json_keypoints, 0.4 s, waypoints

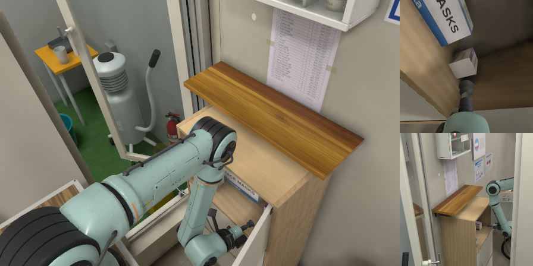R 731 -69 58, 98 -10 -19, 17 -18 97, 40. Camera 337 -382 996, 41 57 -71, 76 -65 -8
{"arm": {"points": [614.3, -56.9, 81.5, 726.2, -63.3, 29.2, 736.7, -73.9, 87.4]}}

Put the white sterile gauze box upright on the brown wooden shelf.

{"arm": {"points": [615.3, -59.8, 76.1, 728.4, -63.7, 26.1, 737.8, -74.7, 84.4]}}
